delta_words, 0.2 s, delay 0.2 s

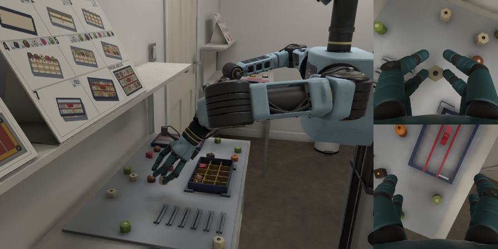R 100 420 1327, -41 91 -8, -20 0 98, 112, tips 19 -66 131, 19 66 131, -19 66 131, -19 -66 131. L -76 453 885, -63 76 -11, -18 -1 98, 20, tips 19 18 131, 19 -18 131, -19 -20 132, -19 20 132. Base. Camera 1364, 0 32 95, 100 -1 0

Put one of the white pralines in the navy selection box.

R right 0 tipaway 0t500500500i500500500m500500500r500500500 L right 76 down 1 away 84 ccw 4 tipright 1 open 1t500499500i500500500m500506498r500494498 B500500500
